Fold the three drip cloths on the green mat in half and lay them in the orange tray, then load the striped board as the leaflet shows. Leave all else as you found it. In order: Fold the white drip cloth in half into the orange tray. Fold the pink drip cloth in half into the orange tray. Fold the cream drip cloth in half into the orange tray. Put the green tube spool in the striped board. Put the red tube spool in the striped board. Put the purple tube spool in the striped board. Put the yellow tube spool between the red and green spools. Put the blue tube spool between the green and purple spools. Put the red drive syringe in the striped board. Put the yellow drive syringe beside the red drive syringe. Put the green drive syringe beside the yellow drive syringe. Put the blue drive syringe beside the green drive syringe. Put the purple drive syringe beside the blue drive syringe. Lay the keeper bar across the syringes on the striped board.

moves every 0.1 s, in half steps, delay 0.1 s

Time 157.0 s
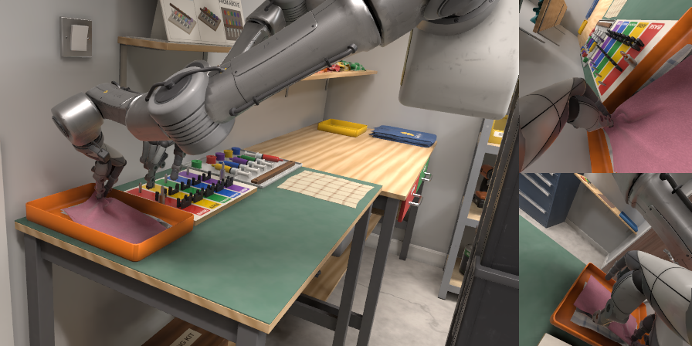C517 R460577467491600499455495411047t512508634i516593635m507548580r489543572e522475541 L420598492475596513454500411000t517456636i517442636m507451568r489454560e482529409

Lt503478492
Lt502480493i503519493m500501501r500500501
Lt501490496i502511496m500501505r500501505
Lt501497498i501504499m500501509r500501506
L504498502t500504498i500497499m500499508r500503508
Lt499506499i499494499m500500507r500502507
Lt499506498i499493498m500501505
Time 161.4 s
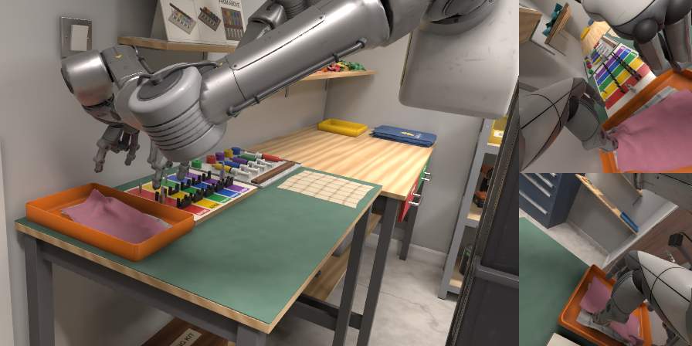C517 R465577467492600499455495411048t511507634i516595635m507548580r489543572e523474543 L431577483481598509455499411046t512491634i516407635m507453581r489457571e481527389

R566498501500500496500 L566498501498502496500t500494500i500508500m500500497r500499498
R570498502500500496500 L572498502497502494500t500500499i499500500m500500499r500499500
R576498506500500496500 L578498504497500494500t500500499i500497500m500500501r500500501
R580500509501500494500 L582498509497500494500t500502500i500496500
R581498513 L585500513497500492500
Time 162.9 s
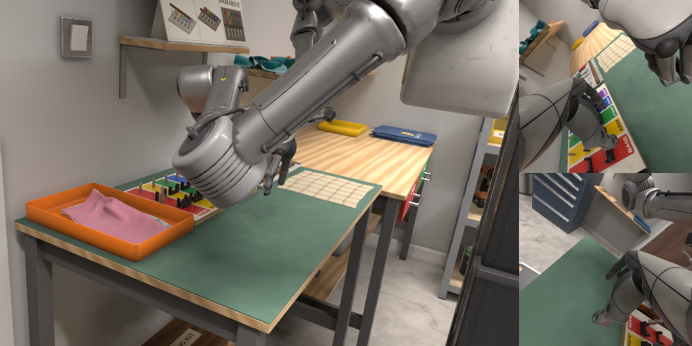C517 R523579482499600499455499411048t511507634i516595635m507548580r489543572e543474572 L490579499495600502455500411038t513486634i517412636m507453580r489457571e495544393

R575518550 L573516552500500498500
R571520552 L569514552500500496500
R567520552 L565514551498500496500
R561520551e568510542 L559514551
R555520548 L553514550
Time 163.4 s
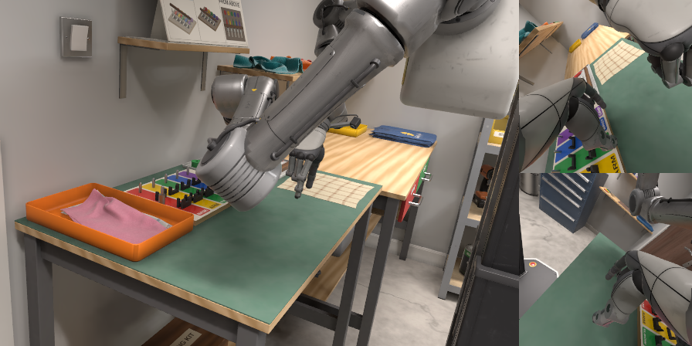C517 R542584495499600499454499411048t511507634i516595635m507548580r489543572e561480586 L507582513498600501455500411040t512488634i516411636m507453580r489457571e502549406

R548518543 L545514545500500498500t500499500i500502500
R542516539 L540510541t500493500i500507500m500500499r500500499
R535512534 L533508534500500498500t500499500i500502500m500500501r500500499e498492534
R527510527 L525506527t500501500i500498500m500500501r499500500e487486527
R518506518 L516504516r500500501
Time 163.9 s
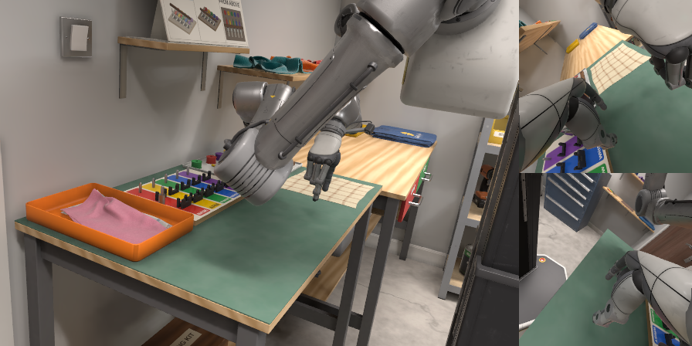C517 R554588507499600499455499411048t511507634i516595635m507548580r489543572e578483594 L519586525500600500455500411034t513484634i516415636m507453580r489457571e506550418

hold
L502498498m500500499
hold
hold
hold
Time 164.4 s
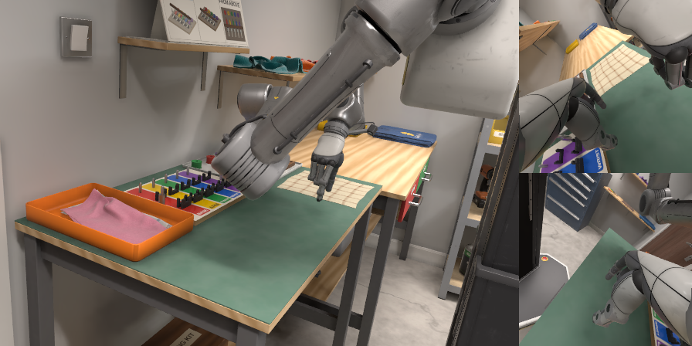C517 R556589509500600499454499411048t511507634i516595635m507548580r489543572e582483596 L521587527500600500455500411039t512487634i516411636m507453580r489457572e505549420

hold
R498500496 L500498496
L498498496
hold
hold
hold
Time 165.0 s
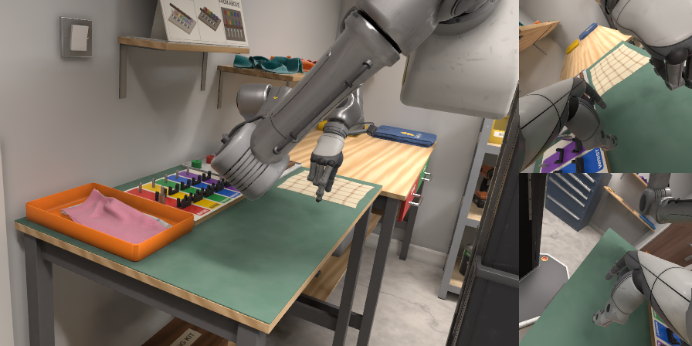C517 R555589509500600500455500411048t511507634i516595635m507548580r489543572e581483596 L520587527500600500455500411039t512487634i516411636m507453580r489457572e505549419

B500497500
B500490500
B500479500
B500468500
L506500505 B500457499
B500448499
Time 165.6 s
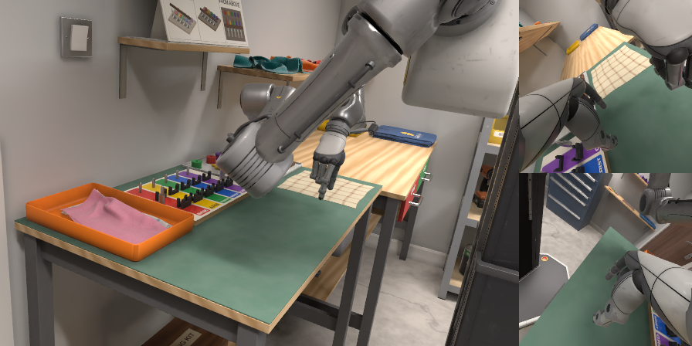C517 R558589515500600500455500411048t511507634i516595635m507548580r489543572e585483602 L523587533500600500455500411039t512487634i516411636m507453580r489457572e509549426

B500442499
B500438500
B500436499
R500498496 B500435499
B500438499
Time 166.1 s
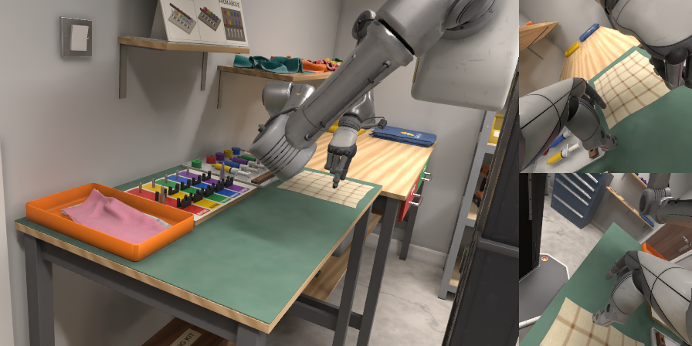C517 R572589542500600500454500411048t511507634i516595635m507548580r489543572e599483629 L538587560500600500454500411039t512487634i516411636m507453580r489457572e522549453

B500442500
B500449499
B500457499
B500467500
B500478500
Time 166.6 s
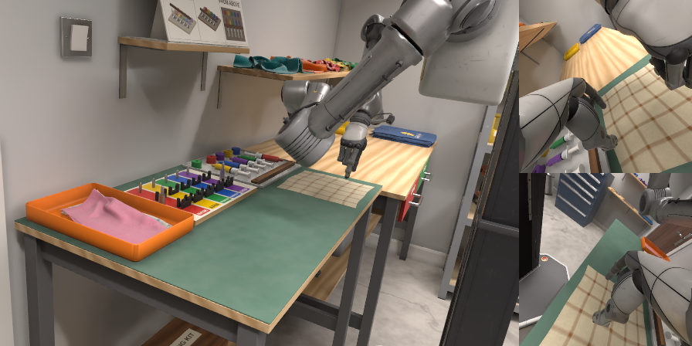C517 R586589568500600499454499411048t511507634i516595635m507548580r489543572e611483653 L551587586500600500454500411039t512487634i516411636m507453580r489457572e535549478

B500490500
hold
hold
hold
hold
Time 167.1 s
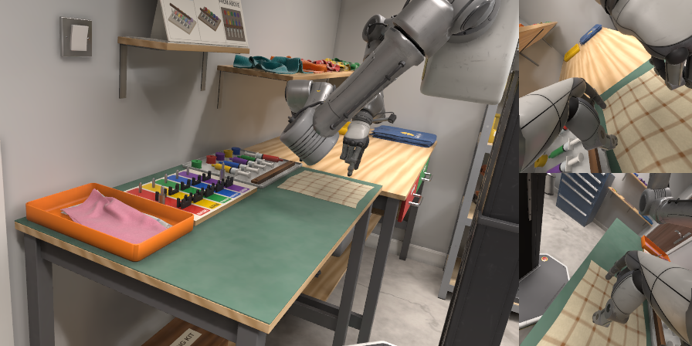C517 R588589572500600500454500411048t511507634i516595635m507548580r489543572e613483658 L553587590500600500454500411039t512487634i516411636m507453580r489457572e537549482

hold
hold
hold
hold
R500506496t500499500i500501500 L500500496
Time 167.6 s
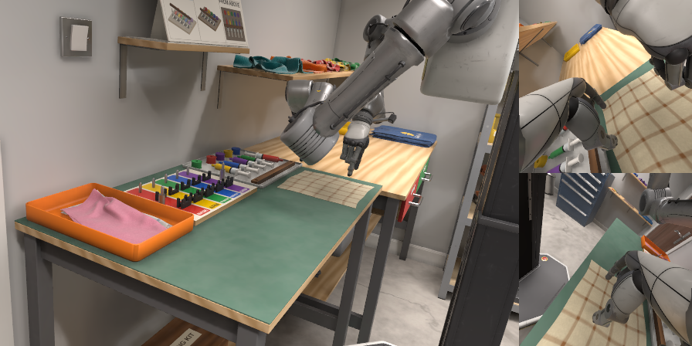C517 R588589572500600499454499411048t511507634i516595635m507548580r489543572e614483659 L553587590500600500454500411039t512487634i516411636m507453580r489457572e537549483

R500514498 L502502498
R500524496 L502504500
R499530494 L500506498
R497534494t500501500i500497500r500500499 L500508498
R497536494t500507500i500491500m500499498r500500498 L500508496
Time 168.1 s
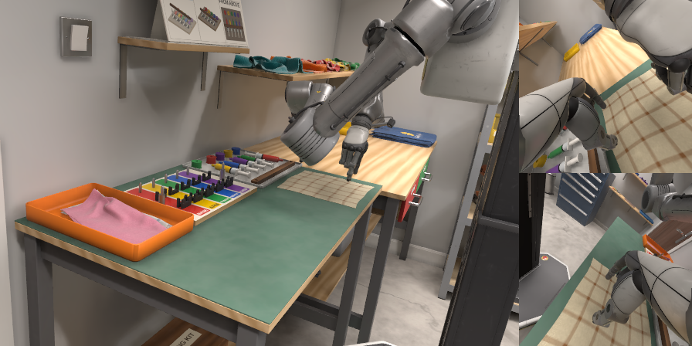C517 R588594572500600500454500411049t511506634i516596635m507548580r489543572e614487658 L553588590500600500454500411039t512487634i516411636m507453580r489457572e538549483

R496536496t500501500i500499500m500499500r500501500 L500508498
R498534496i500503500r500500501 L500508498
R501526494m500500501r500500501 L502506498
R500520496
R500510496 L500500496
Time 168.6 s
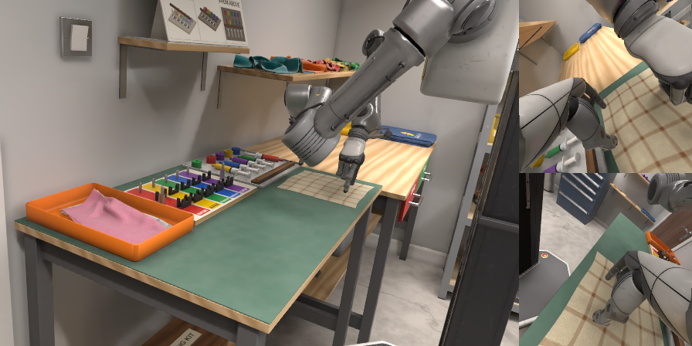C517 R587603571500600499454500411046t512508634i516594635m507547580r489544571e615496656 L553590590500600500454500411039t512487634i516411636m507453580r489457572e538550483

hold
hold
hold
R500500498
R500502498
R500504498
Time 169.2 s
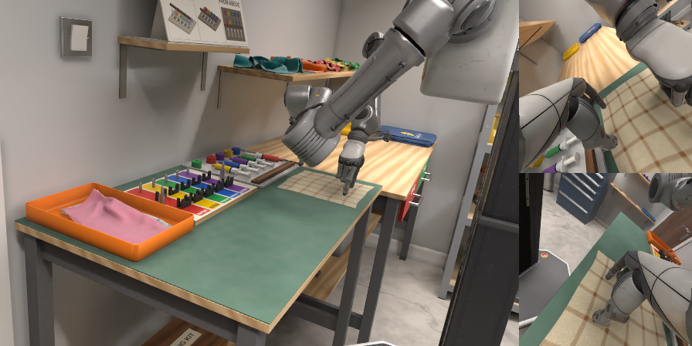C517 R587605571500600500454500411047t512508634i516595635m507547580r489544571e615498656 L553591590500600500454500411039t512487634i516411636m507453580r489457572e538550482

R502504498
R502506498
R500506498t500499500i500498500
R502506498t500505500i500493500m500500498r500500499
R502506498t500511500i501487500m500500496r500500497
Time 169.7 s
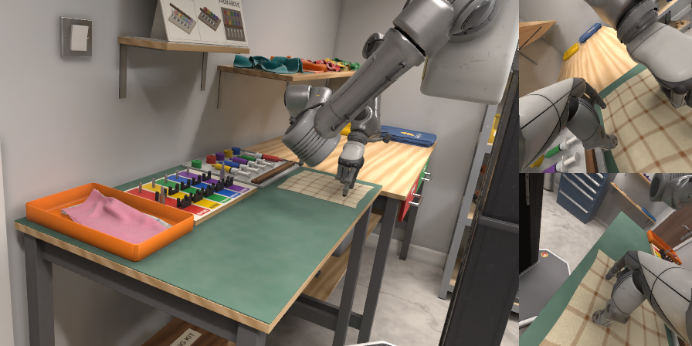C517 R587605571500600500454500411047t511507634i516595635m507547580r489544571e615498656 L553590590500600500454500411039t512487634i516411636m507453580r489457572e538550482

Rt500512500
R502504498500500500500t501509500i501491500m500500497r500500497
Rt500507500i500494500m500500497r500500497
Rt500505500i500497500m500500497r500500497
Rt500504500i500498500m500500497r500501497
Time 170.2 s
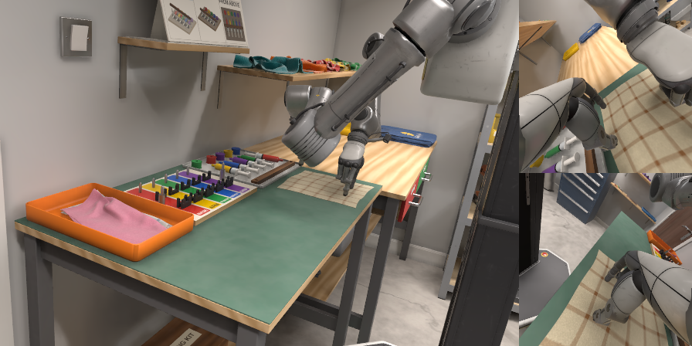C517 R587605571500600500454500411042t512509634i516589635m507547575r489544567e615498656 L553591590500600500454500411039t512487634i516411636m507453580r489457572e538550483

Rt500503500i500499500m500501499r500501499
Rt501510500i501492500m500500501
Rt501520498i501482498m500501500
Rt502531495i503472495m500500498r500501498
R500504498t503531494i503473494m500500497r500501497
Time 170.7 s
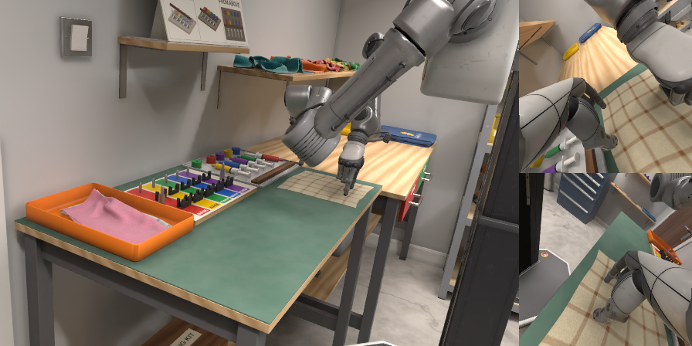C517 R587605571500600500454500411033t513514634i517580635m507548573r489545565e615498656 L553591590500600500454500411039t512487634i516411636m507453580r489457572e538550482

Rt502530493i502481494m500500497
Rt501519495i501487496m500501497r500501497
Rt500511497i501490497
R502502498t499509498i501492498m500501498 L502498498
R502504498t499510497i501491497
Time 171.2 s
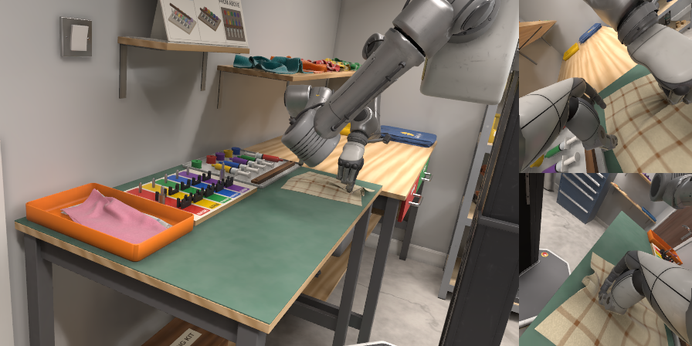C517 R587606571500600500454500411000t518544629i519556630m507548569r489546561e615499655 L553590590500600500454500411039t512487634i516411636m507453580r489457572e538550482

Rt499510497i501491497
R500498498t495475505i497513506m500498512r500497511
Rt495471505i498510506
Ri498507504
Rt497479502i500501502
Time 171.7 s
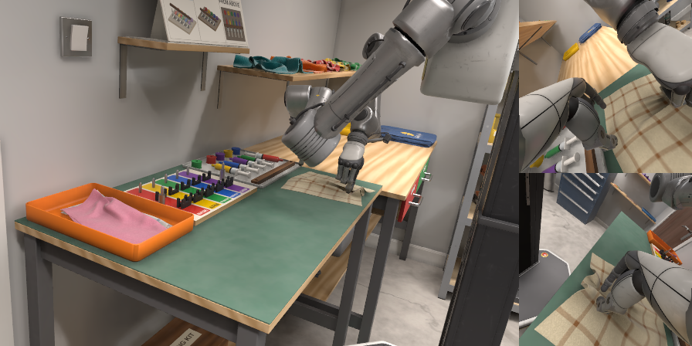C517 R587606571500600500454500411008t515529633i517561634m507546579r489543570e616499656 L553591590500600500454500411039t512487634i516411636m507453580r489457572e538550483

Ri500498501
Rt498487500i500498501
R502506500i500496501
Ri500495500
hold
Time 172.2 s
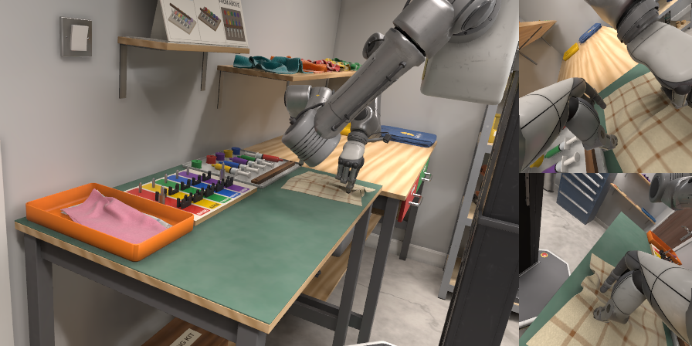C517 R587605571500600499454499411024t512512634i518558636m507547580r489543571e616498656 L553591590500600500454500411039t512487634i516411636m507453580r489457572e538550483

Rt502519499i502489496m500500499r500500499
Rt503530495i504480490m500500497r500500497
Rt504537492i506473485m500500496
Rt503533492i503483490r500500497
Rt502524493i503488494m500500497r500500497
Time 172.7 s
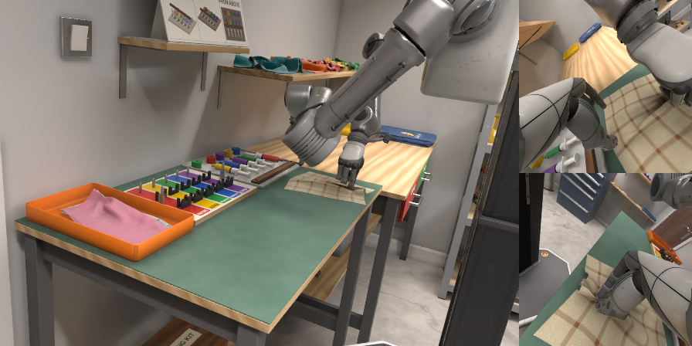C517 R587606572500600500454500411000t515528633i521541629m507547576r489543569e615498656 L553591590500600500454500411039t512487634i516411636m507453580r489457572e538550483

Rt502524493m500500497r500500497
Rt502525493i503486493m500500497r500500497
Rt502527492i503485491m500500497r500501497
Rt503530491m500500497r500501497
Rt503530490i503485490m500500497r500501497
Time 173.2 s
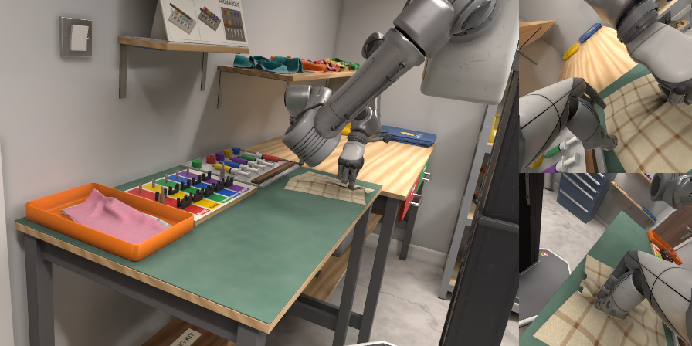C517 R587606571500600500454500411000t515528633i521540630m507547572r489544564e615498655 L553591590500600500454500411039t512487634i516411636m507453580r489457572e538550483

Rt503530490m500501497
Rt503530490r500501498
Rt503530490
R500502496t503530490m500501499r500502499
R500498496t503530490
R500494496t503530490
R500490496t503530490
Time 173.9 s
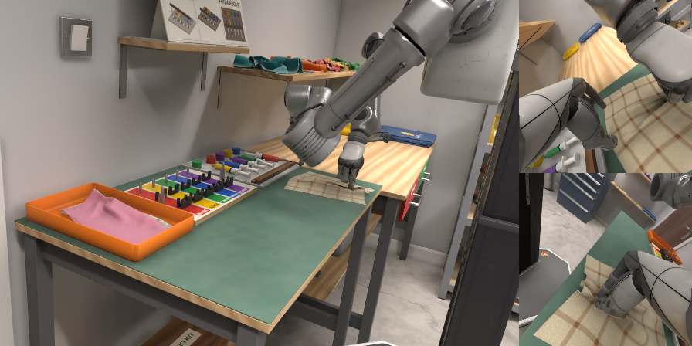C517 R587605571500600500454500411000t515529634i521541630m507548568r489547560e615498656 L553591590500600500454500411039t512487634i516411636m507453580r489457572e538550483

R500484498t503530490
R500482498498500502500t503530490
R500480500t503530490
R502478498t503530490
R500474498t503530490
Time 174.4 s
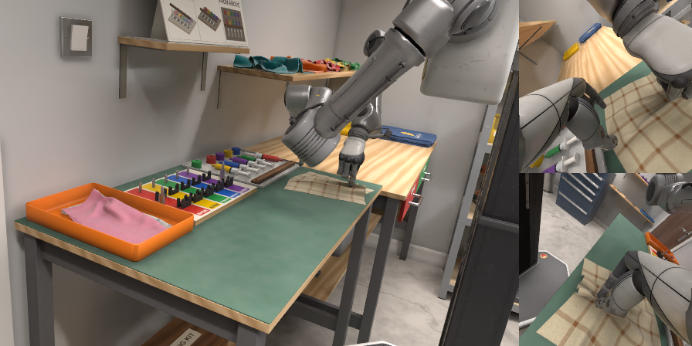C517 R587602571499600499454499411000t515530634i520542631m507549568r489547560e616496657 L553590590500600500454500411039t512487634i516411636m507453580r489457572e538550483

R500472500t503530490
R500472500t503530490
R500472500t503530490
R502472498t503529489
R500472498t503529489
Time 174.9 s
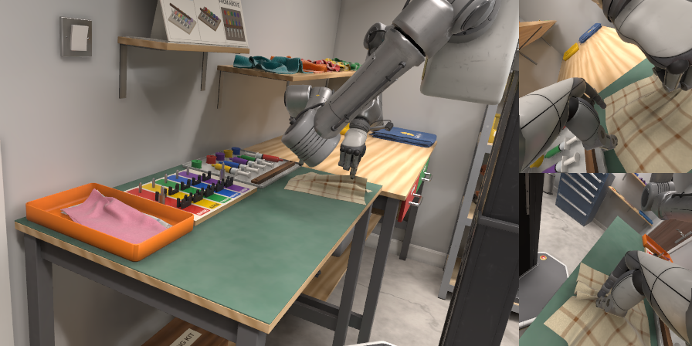C517 R586595572499600499454498411000t515530634i520542631m507549568r489547560e616490658 L553591590500600500454500411039t512487634i516411636m507453580r489457572e538550483

R500474498t503530489
R500478500t503530489
R502482500t503529489
R502486498t503529489
Rt503530489
